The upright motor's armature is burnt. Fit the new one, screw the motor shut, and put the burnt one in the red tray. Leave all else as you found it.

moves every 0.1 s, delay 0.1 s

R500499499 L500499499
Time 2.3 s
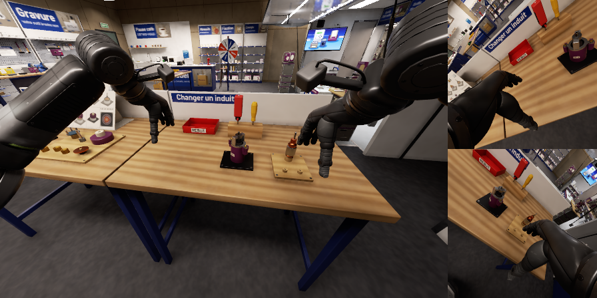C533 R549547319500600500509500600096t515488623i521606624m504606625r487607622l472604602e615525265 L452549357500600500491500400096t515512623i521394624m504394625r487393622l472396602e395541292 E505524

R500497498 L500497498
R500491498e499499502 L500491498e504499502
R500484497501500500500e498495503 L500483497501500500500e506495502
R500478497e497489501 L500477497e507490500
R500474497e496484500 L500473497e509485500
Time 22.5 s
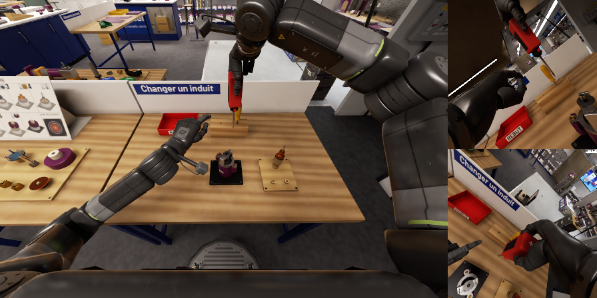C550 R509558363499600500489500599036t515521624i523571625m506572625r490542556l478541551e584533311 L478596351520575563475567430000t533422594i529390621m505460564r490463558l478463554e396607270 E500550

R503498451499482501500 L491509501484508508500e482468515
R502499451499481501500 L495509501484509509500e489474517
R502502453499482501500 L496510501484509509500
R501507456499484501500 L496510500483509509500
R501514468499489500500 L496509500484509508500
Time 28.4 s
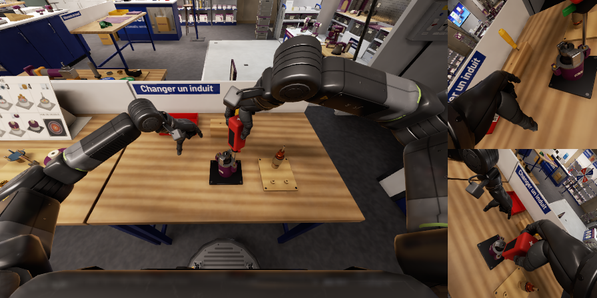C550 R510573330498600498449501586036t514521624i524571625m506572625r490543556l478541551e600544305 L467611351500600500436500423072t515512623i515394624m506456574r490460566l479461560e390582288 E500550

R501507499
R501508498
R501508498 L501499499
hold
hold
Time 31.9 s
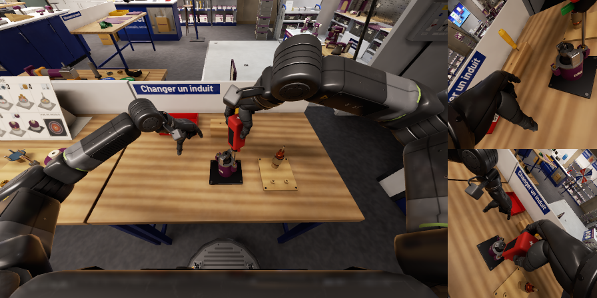C550 R510572331498600498449500586036t515521624i523571625m506572625r490543556l478541551e600544305 L467610352500600500436500423072t515512623i515394624m506456574r490460566l479461560e390582289 E500550

hold
hold
hold
R501499498
R501490498
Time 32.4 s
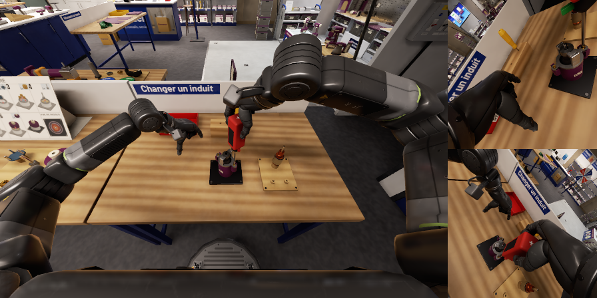C550 R510572331498600498449500586036t515521624i523571625m506572625r490543556l478541551e600544305 L467610351500600500436500423072t515512623i515394624m506456574r490460566l479461560e390582289 E500550

R501478499
R500466500
R493460504
R484460511
R473473521
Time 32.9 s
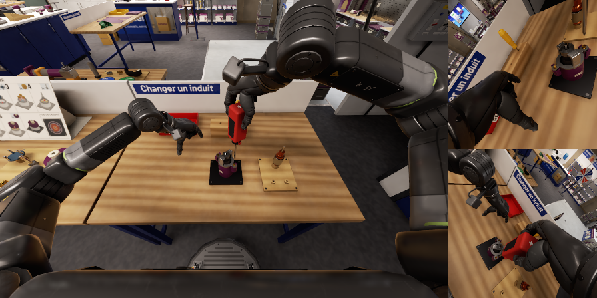C550 R509561331498600498449501586036t515521624i523571625m506572625r490543556l478541551e597538306 L467610351500600500436500423072t515512623i515394624m506456574r490460566l479461560e389582288 E500550

R466491527
R469510524500501500500
R478521517
R490526507
R498526501
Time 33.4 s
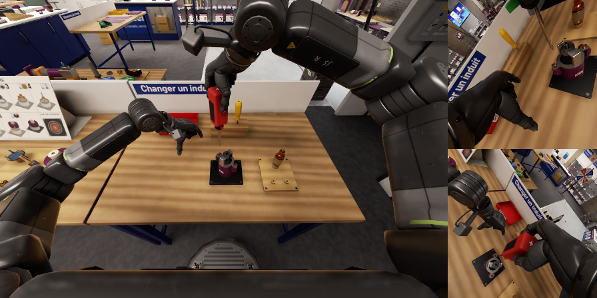C550 R496559342499600497450502586036t515521624i523571625m506572625r490543556l478541551e584535312 L467611351501600500436500423072t515512623i515394624m506456574r490460566l479461560e390582288 E500550

R502523498
R502519499
R501510499
hold
hold
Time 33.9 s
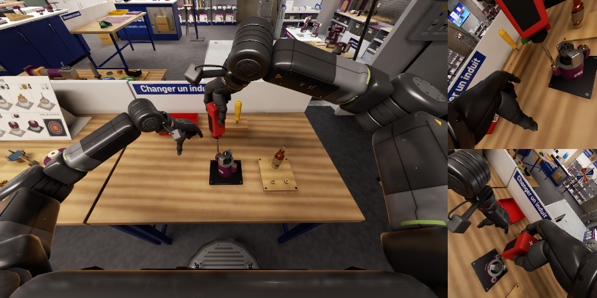C550 R494570343498600497450501586036t515521624i523571625m506572625r490543556l478541551e584541313 L467610351500600500436500423072t515512623i515394624m506456574r490460566l479461560e390582288 E500550

hold
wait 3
R502498499
hold
hold
R501498499
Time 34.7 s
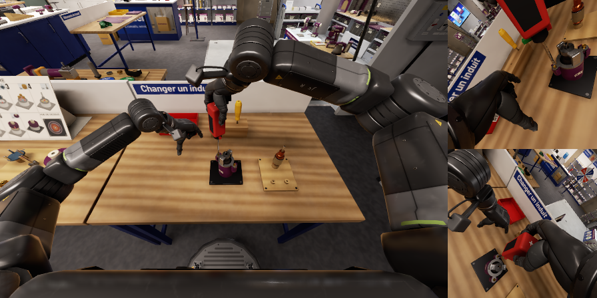C550 R495570343498600498450501586036t515521624i523571625m506572625r490543556l478541551e584542312 L467610351500600500436500423072t515512623i515394624m506456574r490460566l479461560e390582288 E500550

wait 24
R501499499
R500500500
R500502499
R501502499t504534488i498483495m500483493
R501503498
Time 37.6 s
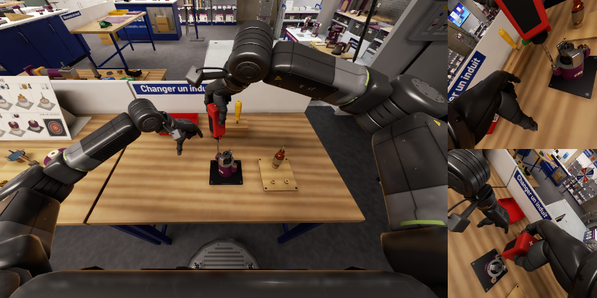C550 R495571343498600498450501586036t515521624i523571625m506572625r490543556l478541551e584542313 L467610351500600500436500423072t515512623i515394624m506456574r490460566l479461560e390582288 E500550

R501503499
hold
hold
hold
R501499499
R501503499
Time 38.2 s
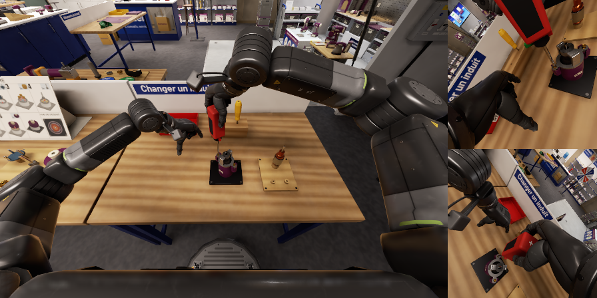C550 R495573343498600497450501586036t516521624i523571625m506571625r490543556l478541551e585543313 L467610351500600500436500423072t515512623i515394624m506456574r490460566l479461560e390582288 E500550

R501507499
R501508498
Rt501534488
hold
hold
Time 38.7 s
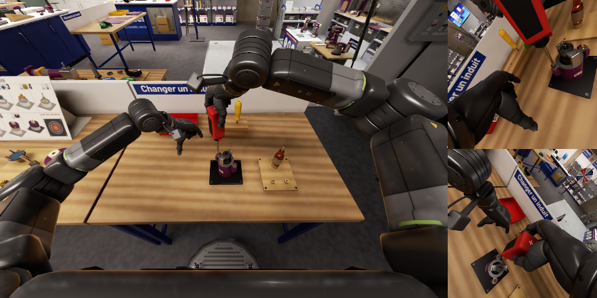C550 R494573344498600498450500586036t517521624i523571625m506571624r490543556l478541551e585544313 L467610352500600500436500423072t515512623i515394624m506456574r490460566l479461560e390582289 E500550

hold
hold
hold
R502507499
hold
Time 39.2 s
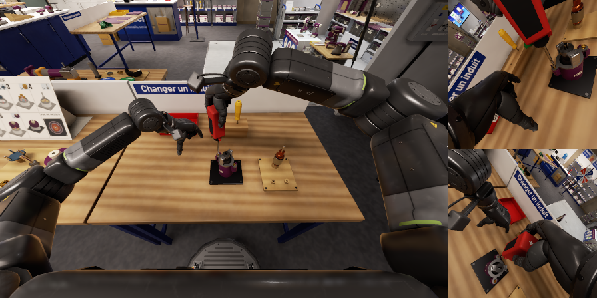C550 R494573344498600498450500586036t516521624i523571625m506571624r490543556l478541551e585543313 L467610351500600500436500423072t515512623i515394624m506456574r490460566l479461560e390582289 E500550

hold
R501507499
hold
R501507499
hold
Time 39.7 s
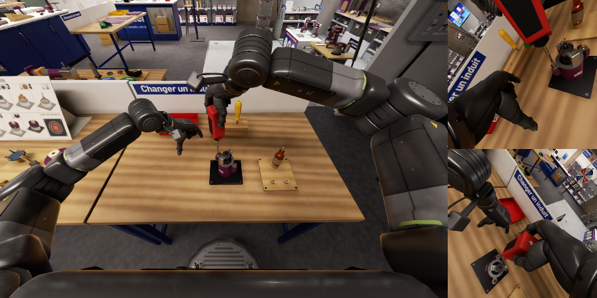C550 R494573344498600498450500586036t516521624i523571625m506571624r490543556l478541551e585543313 L467610351500600500436500423072t515512623i515394624m506456574r490460566l479461560e390582289 E500550

R502507499
hold
R502507499
Rt500534489i499483496m499484495
R501507499
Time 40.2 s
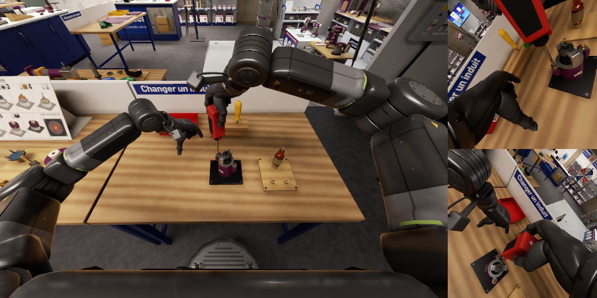C550 R494573344498600498450500586036t516521624i523571625m506571624r490543556l478541551e585543313 L467610351500600500436500423072t515512623i515394624m506456574r490460566l479461560e390582289 E500550

hold
R501507499
R502507499
R502507499
hold
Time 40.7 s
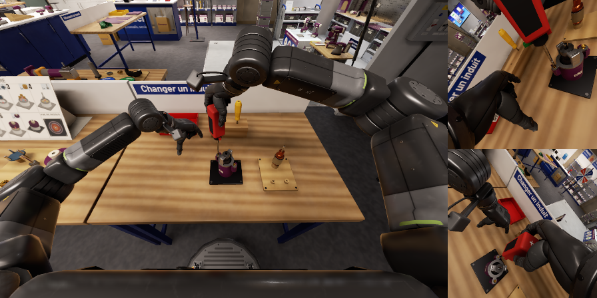C550 R494572344498600498450500587036t515521624i523571625m505572625r490543556l478541551e585543313 L467610351500600500436500423072t515512623i515394624m506456574r490460566l479461560e390582289 E500550

hold
hold
hold
hold
hold
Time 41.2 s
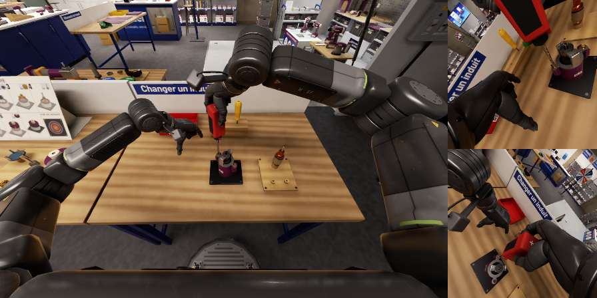C550 R494572344497600498450500587036t515521624i523571625m505572625r490543556l478541551e585543313 L467610352500600500436500423072t515512623i515394624m506456574r490460566l479461560e390582289 E500550

hold
hold
hold
hold
R501499499
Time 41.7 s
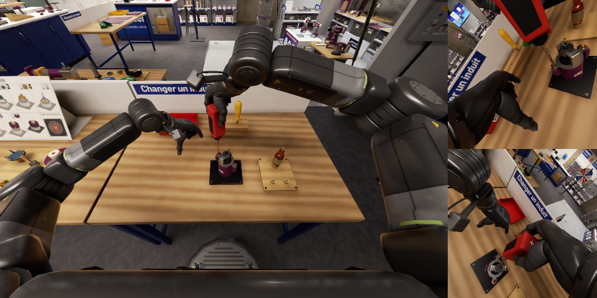C550 R494572344497600498450500586036t515521624i523571625m505572625r490543556l478541551e585543313 L467610351500600500436500423072t515512623i515394624m506456574r490460566l479461560e390582289 E500550

R501489499 L501498499t500492502i500509502
R501476499 L505490498t500487502i500511502
R503462499 L510480495t500491501
R513457498501501500500t504534488m500483493 L518469491t500496500i500506500
R526458500501502500500 L526463487t500497500i500505500
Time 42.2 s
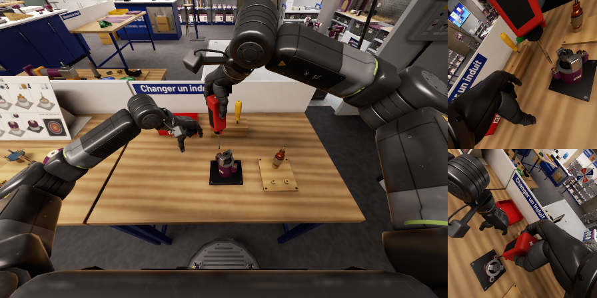C550 R495562343498600497450501587036t514521624i523571625m505572625r490543556l478541551e584538312 L469606350500600500436500423055t516501625i515405626m506456574r490460566l479461560e391581289 E500550

R542473503500504500500 L538469484t499500500i499500500
R553488506500505500500 L547480481t500491501i500508501m500500499r500500499l500500499
R559498507500506499500 L552491479t500499500i500501500m500501500r500500501
R559500506500506499500 L552498478500500501500t500497500i500504500m500500499r500500501
R558499505500506499500 L547507479t500488500i500512500m500500498r500500498l500500498
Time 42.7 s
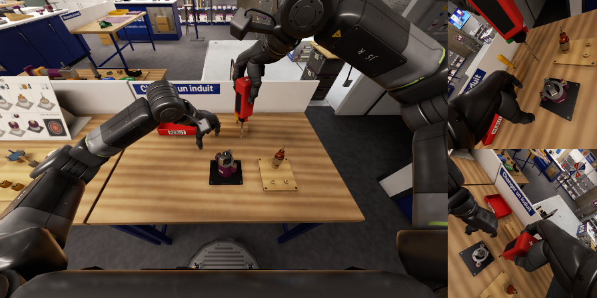C550 R518554346499600498457501590036t514521624i523571625m506572625r490543556l478541551e597535305 L489595342500600500436500423047t515497625i515411626m506457574r490460566l479461559e403578301 E500550

R556499505501505499500 L537517482t500501500i500500499m500500501r500499500l500500501e528509510
R555498505501505499500 L521529489t500503499i500495499m500500501r500500501e513514499
R555499505500506499500 L507534495r500500501
R555499506500506500500 L500530499i500496500
R555499506501506499500 L498522499
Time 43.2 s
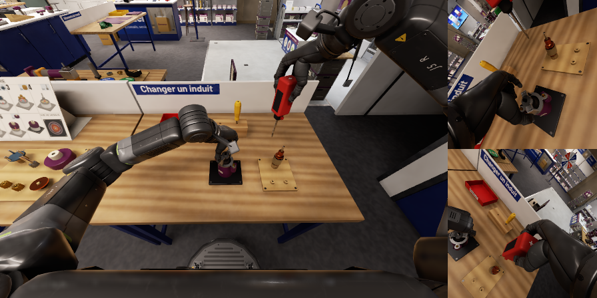C550 R547555350499600499466501594036t514521624i523571625m506572625r490543556l478541551e614540292 L502607336499600500436500423048t515497624i515410625m506457574r490460566l478461560e413584304 E500550

R555498506501505499500 L498511500
R555499505500505499500 L499504499
R553499505500506500500
R549498505501505499500t505534488
R537498504501504499500
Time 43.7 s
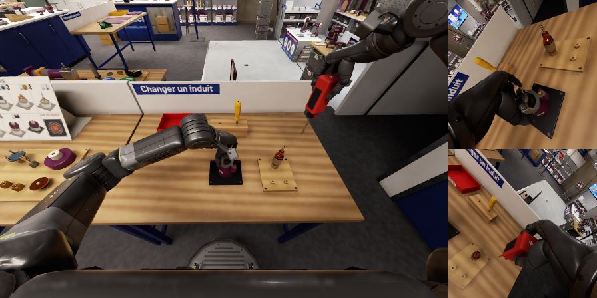C550 R575555353499600500475500597036t514521624i523571625m506572625r490543556l478541551e625544278 L502612337500600500436500423049t515497624i515409625m506457574r490460566l478461560e412587302 E500550

R525498502500503499500
R512498500
hold
hold
hold
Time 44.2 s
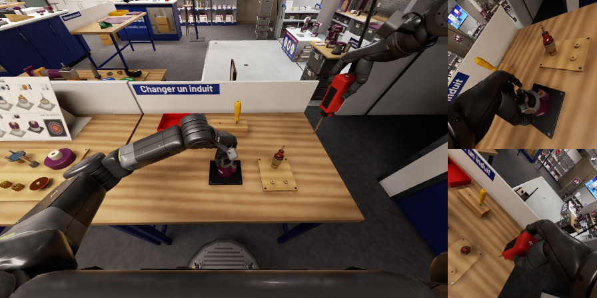C550 R584555354500600500478500598036t516521624i523571625m506572625r490543556l478541551e628545274 L502612337500600500436500423049t515497624i515409625m506456574r490460566l478461560e412587302 E500550

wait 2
R497497499 L498499499
R496497499
hold
Rt502534489
hold
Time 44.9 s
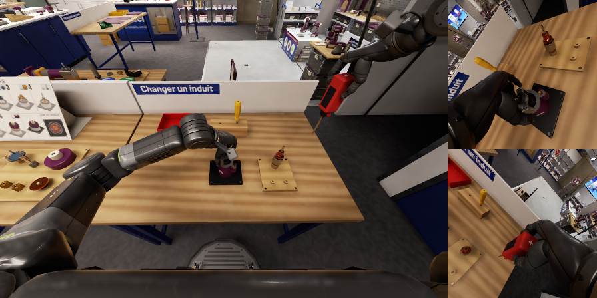C550 R584555354500600500478500598036t516521624i523571625m506572625r490543556l478541551e628544274 L502612337500600500436500423049t515497624i515409625m506456574r490460566l478461560e412587302 E500550

hold
Lt500495500i500504500
Lt500494500i500506500
Lt500494500
Lt500495500i500505500
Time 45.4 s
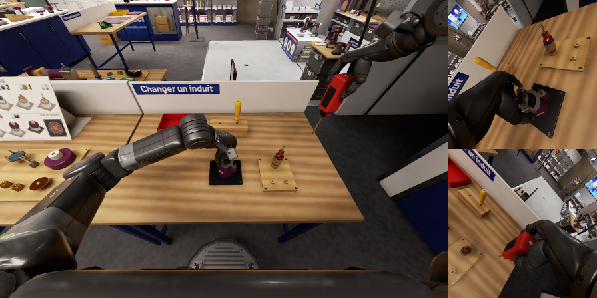C550 R584555354500600500478500598036t516521624i523571625m506572625r490543556l478541551e628544274 L502612337500600500436500423042t515492624i515414625m506456574r490460566l478461560e412587302 E500550

Lt500495500i500505500
Lt500495500i500505500
Lt500501500i500505500
Lt500499500i500502500
Lt501490499i501510499m500500498r500500498l501500498
Lt501481498i502516498m500500497r500500497
Lt501478497i502519497m500500497r500500497l501500497
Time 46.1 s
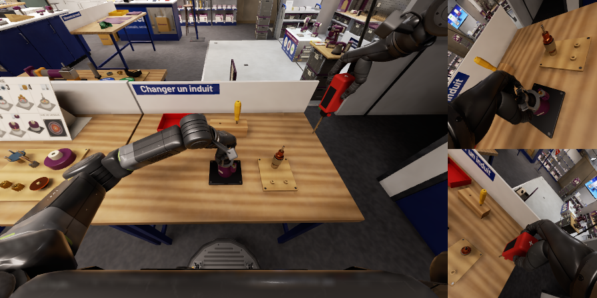C550 R584555354500600500478500598036t516521624i523571625m506572625r490543556l478541551e628544274 L502612337500600500436500423035t515489624i515420625m506456573r490460565l479461559e412587302 E500550

Lt501478497i502521496m500500497r500500497
Lm500500497r500500497l501500497
Lm500500497r500500497
Lm500500497r500500497l500500498
Lm500500497r500499497l500500498
L499497499
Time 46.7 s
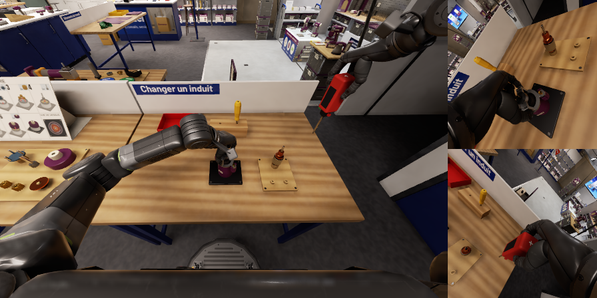C550 R584555354500600500478500598036t516521624i523571625m506572625r490543556l478541551e628544274 L502612337500600500436500423034t515488624i516421625m506456568r490460560l479461555e412587302 E500550

L499494499m500500497r500499498l500499498
L499493499
L499494499
L499495498m500499499r499499499l500499499
L499494498
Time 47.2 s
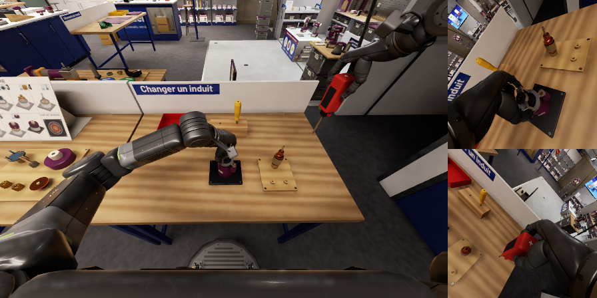C550 R584555354500600500478500598036t516521624i523571625m506572625r490543556l478541551e628544274 L502610337500600500436500423034t515488624i516421625m506456564r490459557l479460552e412587303 E500550

L499493499
L499491499t502478497i501520497r500499499l500499499
L499482499
L499471499
L497463506
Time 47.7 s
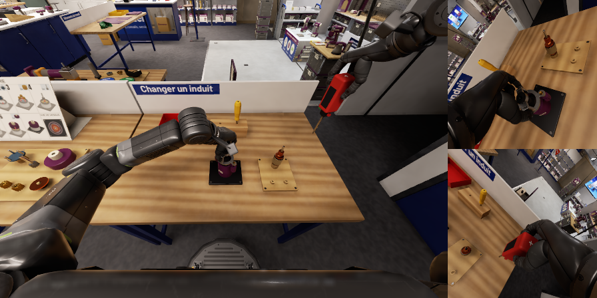C550 R584555354500600500478500598036t516521624i523571625m506572625r490543556l478541551e628544274 L502606337500600500436500423035t515488624i515420625m506455563r490458556l478458551e413585304 E500550

L495461516
L491472531
L487488545
L484500554500501500500
L484505556
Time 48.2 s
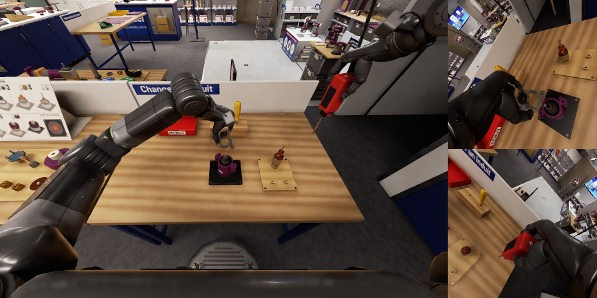C550 R584555354500600500478500598036t516521624i523571625m506572625r490543556l478541551e627544274 L499592348499600500436500423035t516488624i514420625m506455563r490458556l478458551e414576308 E500550

L485509555501503500500
L485513555501503500500
L485515555501504500500
L485516554501504499500
L486518549501503499500
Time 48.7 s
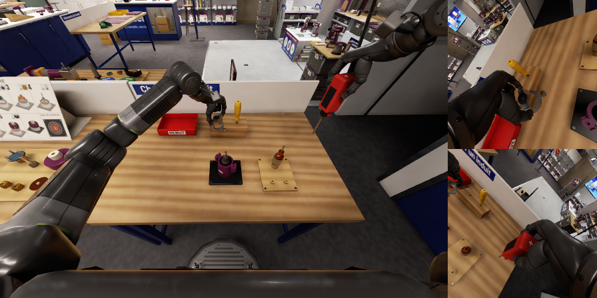C550 R584555354501600500478500598036t516521624i523571625m506572625r490543556l478541551e628544274 L492597374499600500433499425034t516488624i514420625m506455563r490458556l478458551e419574311 E500550

L487523544501503500500
L491524529t500479497i503521497r500499500
L495523513
L499516501
L499507498
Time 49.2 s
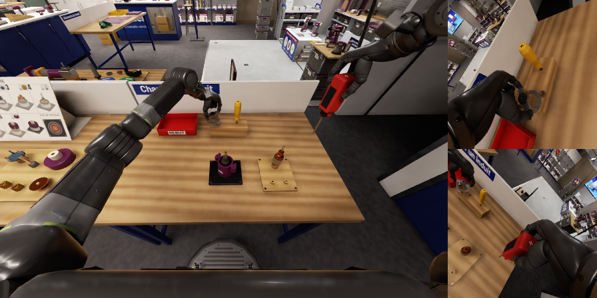C550 R584555354500600500478500598036t516521624i523571625m506572625r490543556l478541551e628544274 L487609395499600499430499429034t515488624i515420625m506455563r490457556l478458551e429573313 E500550

hold
hold
hold
L499503498501499500500
L499507498501498500500e498503499
L499510498501498500500e498503499
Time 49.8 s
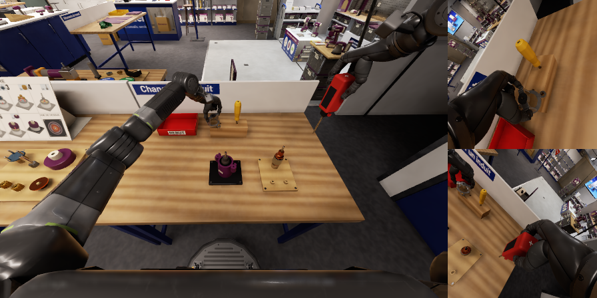C550 R584555354500600500478500598036t516521624i523571625m506572625r490543556l478541551e628544274 L487611395499600501430500429034t515488624i516420626m506455563r490457556l478458551e429574313 E500550

L499509498
L499506498
Rt501534489i499483495m500484494 Lt502484498i501516498
Lt500494500i500505500
Lt500501500i500499500
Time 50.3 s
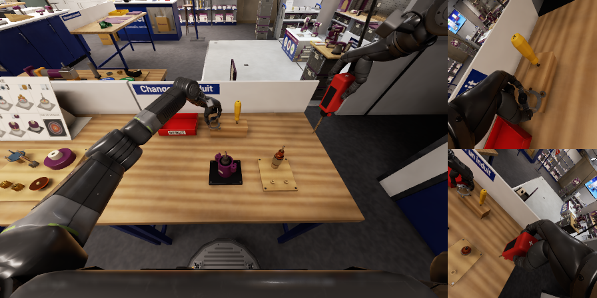C550 R584555354500600500478500598036t515521624i524571625m506572625r490543556l478541551e628544274 L487615395500600502431501427035t515488624i516420626m506455563r490457556l478458551e428576312 E500550

Lt500501500i500499500
Lt500501500i500498500
Rt504535488 Lt500502500i500498500
Lt500505500i500494500m500500502r500501501l500501501
Lt500509500i500491500m500501506r500500503l500500503
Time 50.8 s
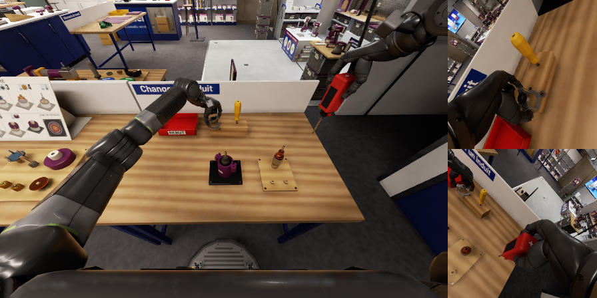C550 R584555354500600500478500598036t514520624i524571625m506572625r490543556l478541551e628544274 L487615395499600501431500427039t514490624i515418626m506455563r490457556l478458551e428576312 E500550

Lt501507500m500502507r500501505l500501504
Lt501503500m500501507r500503505l501502506
Lm500500505r500502505
Rt505535488 Lr500501504l500500502
L499498499r500499503l500500502
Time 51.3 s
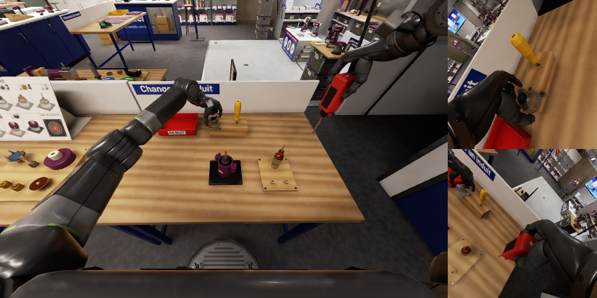C550 R584555354500600500478500598036t514520624i524571625m506572625r490543556l478541551e628544274 L487615395499600501431500427050t515498624i515409626m506457572r490460562l478460557e428576312 E500550

L499492499m500500501r500500502
L499486499r500500502l501501502
L499478499
L499475499
L499477498
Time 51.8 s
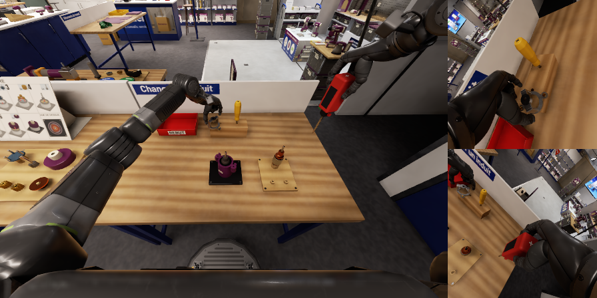C550 R584555354500600500478500598036t515520624i524571625m506572625r490543556l478541551e628544274 L487611395499600501431501427050t515498624i515409626m506457574r490460566l479461560e428574313 E500550

L499482498
L498490498
Rt505535488
hold
L499499499
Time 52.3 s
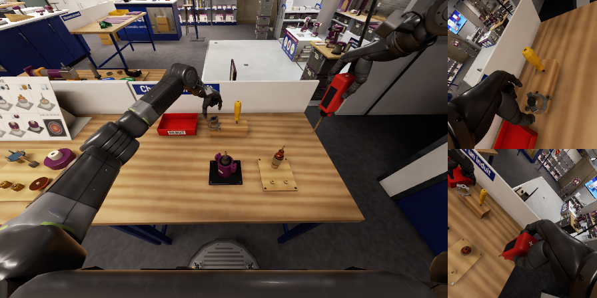C550 R584555354500600500478500598036t515520624i524571625m506571625r490543556l478541551e628544274 L487604395499600501431501427050t515498624i515409626m506457574r490460566l479461560e427571314 E500550

hold
Li500499500m500500501
Lt500504500i502495500m499499512
Lt500509500i505490500m499489532
Lt500512499i506491500m499461546
Lt500510499i506491499m501441537
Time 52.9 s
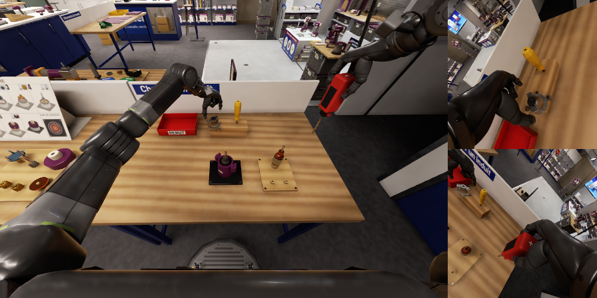C550 R584555354500600500478500598036t516520624i524571625m506571625r490543556l478541551e628544274 L487604395499600501431501427057t515502625i518403626m505456589r490460566l479461560e427571314 E500550

Lt500506499m501455518
Lm501475502
Lm501489499
hold
L500497494t500495501i500506501m500507500
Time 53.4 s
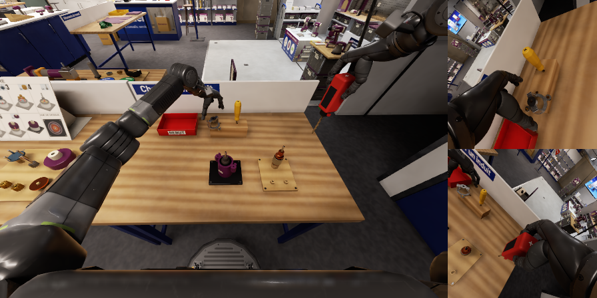C550 R584555354500600500478500598036t516520624i524571625m506571625r490543556l478541551e628544274 L487604395499600501431501427096t515512623i523396625m506399625r490460566l479461560e428571314 E500550

L503493484t500490501i500511501m500512500
L506488471t500485501i500510500m500512500
L508483459500499500500t500487500i501506498m500511500
L511482450499497500500t500488500i501507499m500512500
L512484445499494500500t500487500i500511500m500512500e481503493
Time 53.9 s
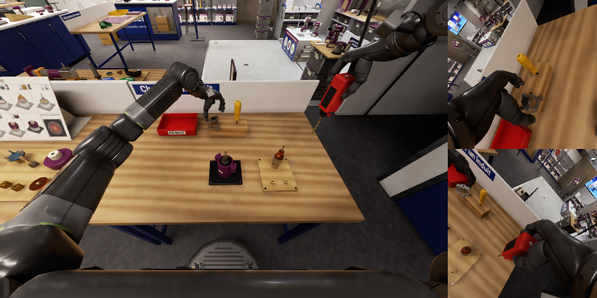C550 R584555354500600500478500598036t516520624i524571625m506571625r490543556l478541551e628544274 L490600385499600502432501427074t515497624i523408626m506408625r490460566l479461560e422573311 E500550

L513490443499491500500t500487500i500513500m500512500
L513495441499488499500t500489500i500512500m500512500
L514498441499485499500t500492500i500511500m500505500
L513498442499484499500t500498500i500505500m500505500
L513503445499484500500t500498500i500504500m500502500
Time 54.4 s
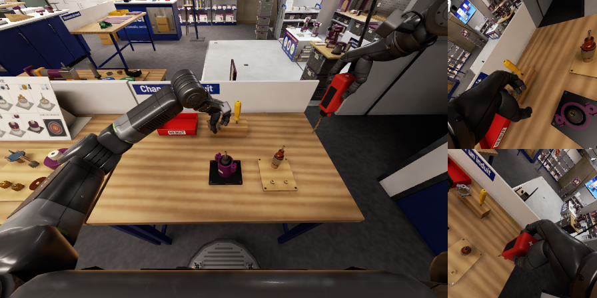C550 R584555354500600500478500598036t516520624i524571625m506571625r490543556l478541551e628544274 L496595357500600501445501417039t515480624i524425625m506427625r490460566l479461560e415576308 E500550

L512512451499486500500
L509524464499490500500t500492498i499505499m500504498r500500498l500500498
L504534481t500499500i500501500m500501500r500501500l500500499
L500535494i500499500m500499500l500500501e496516491
L498529499m500498501r500500501l500500501
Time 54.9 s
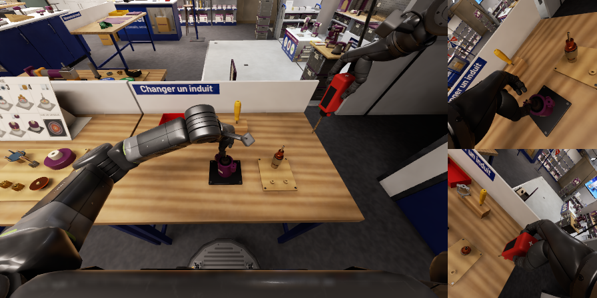C550 R584555354500600500478500598036t516520624i524571625m506571625r490543556l478541551e627544275 L502604337500600501463501407029t515475624i523431625m506431624r490460565l479461559e418584306 E500550

L498517499
L499507499
hold
R499498498
hold
